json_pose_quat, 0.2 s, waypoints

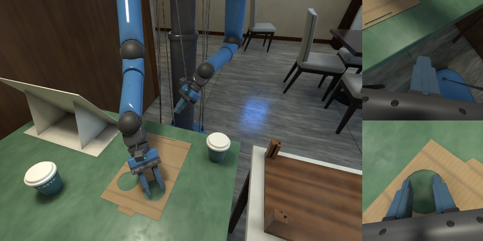R 709 -59 19, 54 35 -77, 55 -84 0, 35. L 329 -10 51, 35 -57 -74, -86 -52 0, 0. Base. Camera 997 55 557, -76 -5 -65, -6 100 -2
{"right": {"position": [0.709, -0.059, 0.019], "rotation": [0.096, -0.901, -0.268, -0.328], "gripper": 0.035}, "left": {"position": [0.329, -0.010, 0.051], "rotation": [0.175, 0.813, -0.459, 0.312], "gripper": 0.000}, "base": [0.000, 0.000, 0.000]}

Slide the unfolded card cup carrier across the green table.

{"right": {"position": [0.709, -0.060, 0.018], "gripper": 0.059}}
